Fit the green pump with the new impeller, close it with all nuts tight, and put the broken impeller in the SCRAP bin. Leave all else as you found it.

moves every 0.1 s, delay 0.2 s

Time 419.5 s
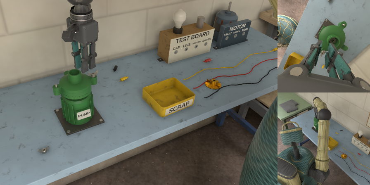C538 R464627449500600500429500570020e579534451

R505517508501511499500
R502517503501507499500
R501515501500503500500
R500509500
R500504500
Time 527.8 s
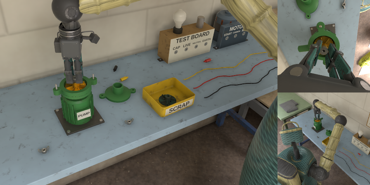C538 R454639447500600500501500400022e566566491

R501500500500556500500
R501500500500556500500e503481477
R501500499500556500500
R501500499500557500500e503483474
R501500499500557500500
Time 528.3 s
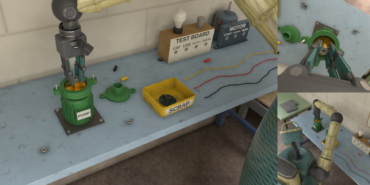C538 R454639447500600500413500450021e568556480

R501500500500556500500e502484470
R501500499500556499500
R501500499500556499500e501486467
R501500499500556500500
R501500499500553500500e500491466
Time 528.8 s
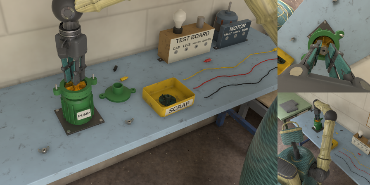C538 R454639447500600500415500552021e569547465

R501500499500535499500
hold
hold
R501500499500500500500
hold
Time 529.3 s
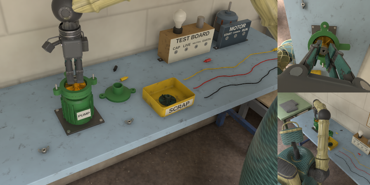C538 R454639447500600500472500596021e569543452

hold
R500500500500500500500
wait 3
R500500500500500500516
hold
R501499499
hold
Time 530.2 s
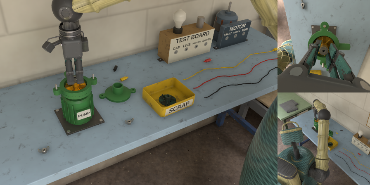C538 R454639447500600500473500596035e569543452

R500499499500499500500
R500500500500483500500
R500500501500460500500e499507526
R500500501500447500500
R500500501500445500500e498513535
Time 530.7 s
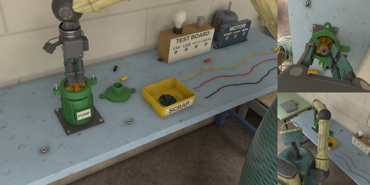C538 R454639447500600500455500589038e569543453

R500500499501444500500
R500500500501444500500e497516532
R500500500500445500500
R500500501500445499500e496518529
R500500500500444499500
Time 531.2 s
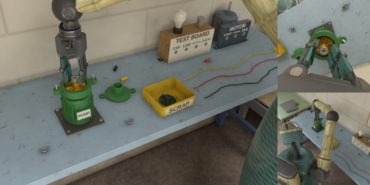C538 R454639447500600501400500504038e569550471

R500500500500444500500e496520525
R500501500500445500500
R500500501500444500500e496520521
R500500500500444500500
R500500500500445500500e495520519
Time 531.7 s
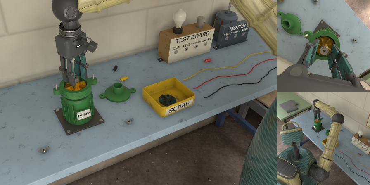C538 R454639447500600500448500415038e567560485

R500500499500445500500
R500501500501446500500e495519515
R500500500501447500500
R501500500500447499500e495519511
R500500500500447499500
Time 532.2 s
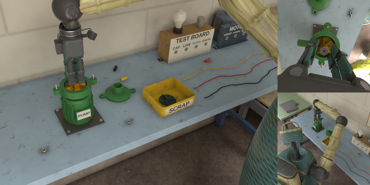C538 R454639447500600500548501412038e565570495

R500501500500447500500e495518510
R500499500500447500500
R500500500500447500500e496517509
R500500500500447500500
R500501500500447500500e496517507
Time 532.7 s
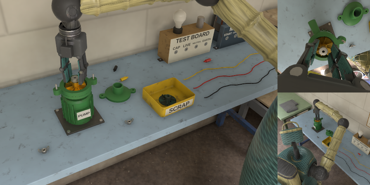C538 R454639447500600500600500494038e563580500

R501500499500447500500
R500501499500448500500e496515505
R500500500501449500500
R500500500500449500500e496514504
R500499500500449500500
